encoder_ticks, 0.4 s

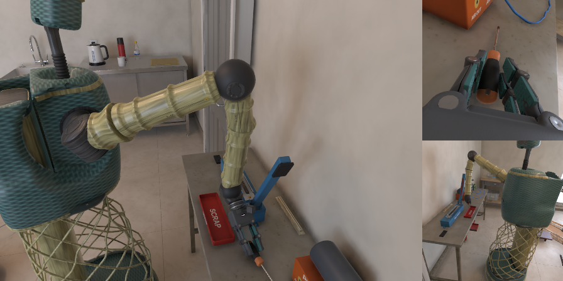R joints 123 32 -4 122 -113 -68 -1, 502 -594 48, -8 -81 -58, -99 11 -2, 32. Torso joints 695. Base. Camera 15 -1159 884, 43 77 -47, 87 -49 0
3450,2412,2002,3436,765,1274,2037,32,695,0,0,2048

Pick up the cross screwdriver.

3557,2400,2031,3510,838,1272,1993,0,696,0,0,2048
